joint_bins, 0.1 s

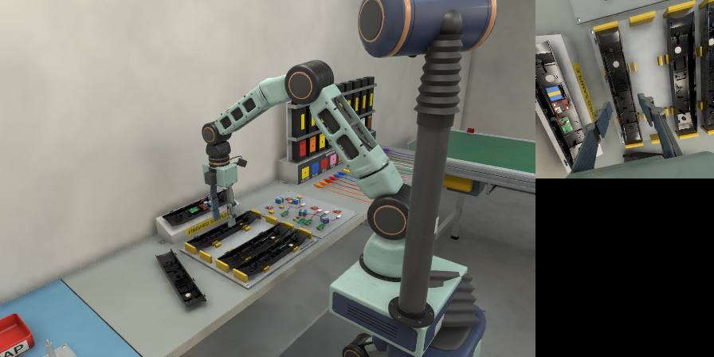R joints -11 33 -5 90 3 57 93, 563 73 874, 1 0 -100, -100 -4 -1, 58. Torso joints 255. Base. Camera -306 800 1448, 63 -68 -37, -74 -67 -3

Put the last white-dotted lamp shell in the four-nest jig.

126 126 132 128 126 130 121 107 128 128 128 128
